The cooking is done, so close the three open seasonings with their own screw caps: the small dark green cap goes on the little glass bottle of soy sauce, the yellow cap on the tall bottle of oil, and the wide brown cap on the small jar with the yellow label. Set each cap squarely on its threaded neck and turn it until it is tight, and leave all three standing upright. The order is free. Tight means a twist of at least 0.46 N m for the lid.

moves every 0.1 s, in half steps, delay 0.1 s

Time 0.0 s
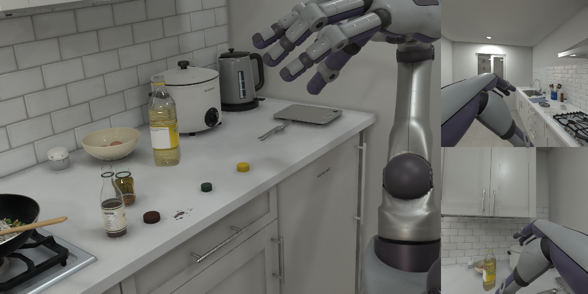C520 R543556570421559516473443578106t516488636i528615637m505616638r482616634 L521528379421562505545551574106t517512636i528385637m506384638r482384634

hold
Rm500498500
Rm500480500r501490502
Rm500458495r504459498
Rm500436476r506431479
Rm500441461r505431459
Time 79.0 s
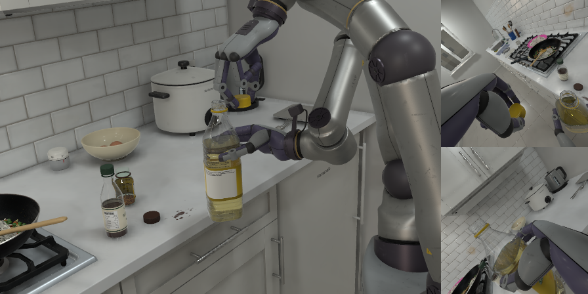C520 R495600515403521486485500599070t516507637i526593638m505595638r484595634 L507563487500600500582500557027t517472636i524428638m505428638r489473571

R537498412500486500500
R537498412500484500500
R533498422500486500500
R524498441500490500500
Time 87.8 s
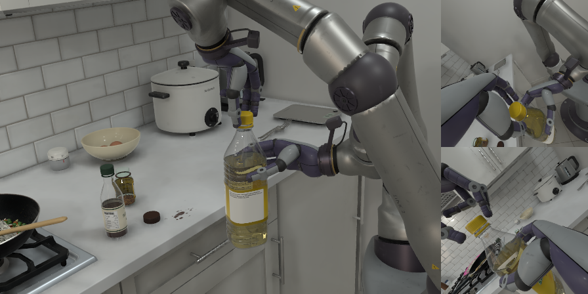C520 R507600487407521471470500595070t517507637i526593638m505594638r484595634 L508571484500600500458500409046t517480637i525417638m506417638r489470585

Ri499481498r498495500 L500502500
Ri499481498r499495500 L500502500500496500500
Ri499481498r499495500 L500500500500476500500
Ri499481498r498495500 L500498503500452500500
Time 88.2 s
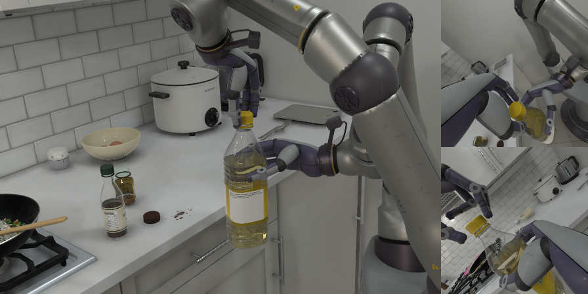C520 R507600487407521471470500595070t517507637i526593638m505594638r484595634 L508572484500600500461500408045t517479637i525418638m505418638r489470588

Ri500481498r498495500 L501498501500428500500
Ri500481498r498495500 L501500501499410501500
Ri500481498r498495500 L503498500499402501500
Ri500481499r498495500 L501498501500402503500
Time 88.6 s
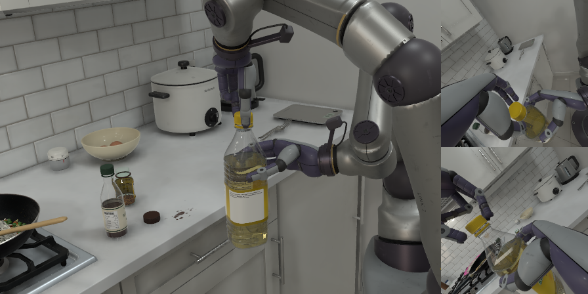C520 R507600487407521471470500595070t517507637i526593638m505594638r484594634 L508572484501600499517499401045t517479637i525418638m506418638r489470588

Ri500481499r498495500 L500498500500404503500
Ri500481498r498495500 L500498503500406503500
Ri500481498r498495500 L500500503500402503500
Ri500481498r498495500 L500500503500402503500
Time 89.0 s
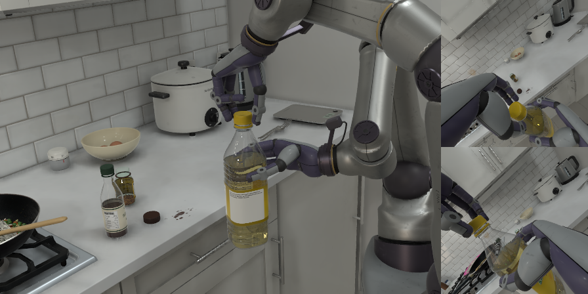C520 R507600487407521471470500595070t517507637i526593638m505594638r484595634 L508572484501600499578499437045t517479637i525418638m506418638r489470588

Ri500481498r498495500 L499500501499402501500
Ri500481498r498495500 L499500501499402501500
Ri500481498r498495500 L499500501499402501500
Ri500481498r498495500 L499502501497406500500
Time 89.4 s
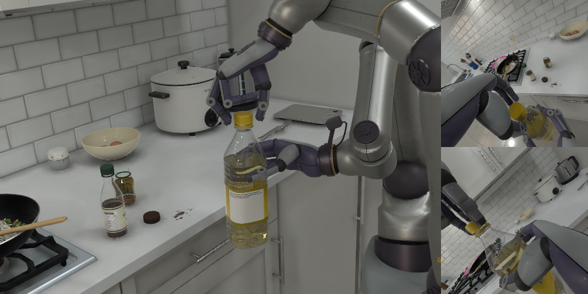C520 R507600487407521471470500596070t517507637i526593638m505594638r484594634 L508572484501600501600499505045t517479637i525418638m505418638r489470588

Ri500481498r498495500 L499502501497420500500
Ri500481498r498495500 L500500500497438500500
Rt505535495i500481498r498495500 L500500500497464500500
Ri500482498r498495500
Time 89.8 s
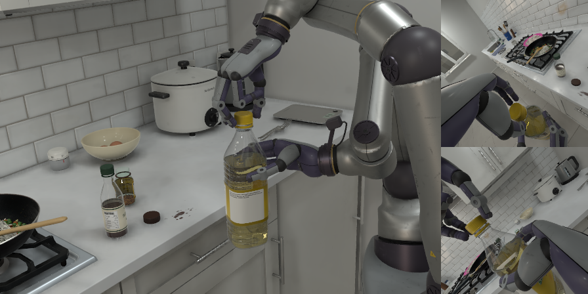C520 R507600487407521471470500596070t517507637i526593638m506594638r484594634 L507572484500600501583500556045t517479637i525418638m506418638r489470588

Ri500482498r498495499
Ri500481498r498495499
Ri500481498r498495500
Ri500482499r498495500 L500500503
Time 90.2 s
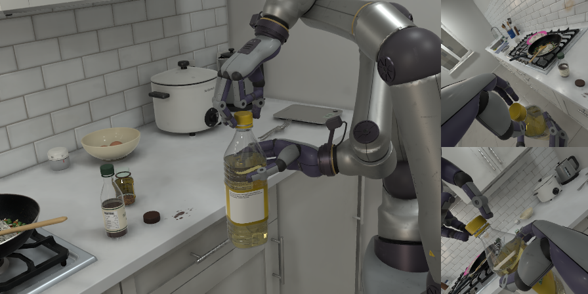C520 R507600487407521471470500595070t517507637i526593638m505594638r484594634 L507572484500600500582500557045t517479637i525418638m506418638r489470588

Ri500482499r498495500
Ri500482498r498495500
Ri500481498r498495500
Rt504535495i500481498r498495500
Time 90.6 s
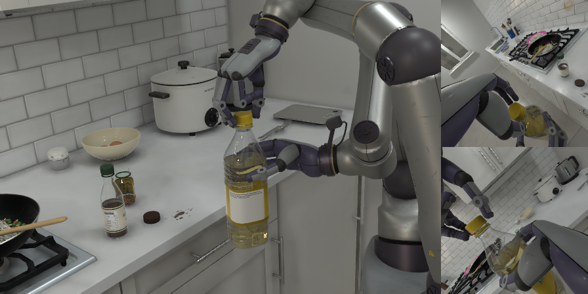C520 R507600487407521471470500595070t517507637i526593638m506594638r484595634 L507572485500600500582500557045t517479637i525418638m506418638r489470588

Ri500481498r498495500
Ri500482498r498495500 Lt500497500i500502500m500503500
Ri500482498r498495500 Lt500495500i500504500m500505500
Ri500482498r498495500 Lt500495500m500505500
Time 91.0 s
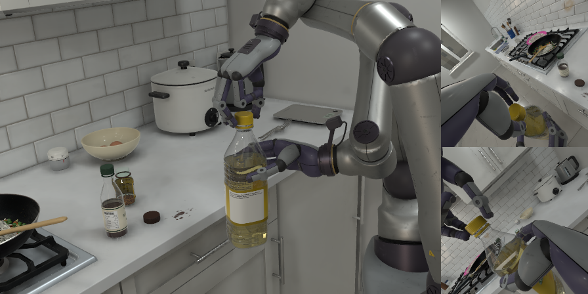C520 R507600487407521471470500595070t516507637i526593638m506594638r484595634 L507572485500600500582500557043t517478637i525419638m505419638r489470588

Ri500482499r498495500 Lt500495500i500504500m500505500
Rt506535495i500482499r498495500 Lt500496500i500504500m500505500
Ri500482499r498495500 Lt500496500m500505500
Ri500481498r498495500 Lt499500500i500504500m500500499
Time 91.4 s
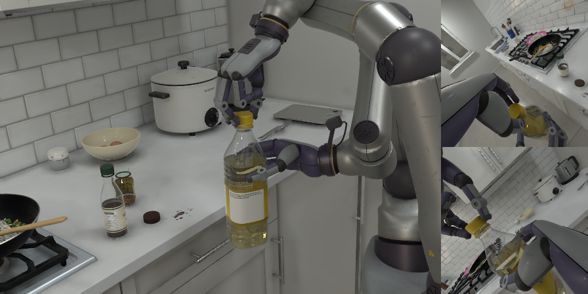C520 R507600487407521471470500595070t516507637i526593638m505595638r484595634 L507572485500600500582500557033t517474637i525424638m505425638r489470588

Ri500481498r498495500 Lm500499500
Ri500481498r498495500 Li500504501
Ri500482498r498495500 Lt500497499i500499500m500501500
Ri500482498r498495500 Lt501485497i500504499m500506498r500500498
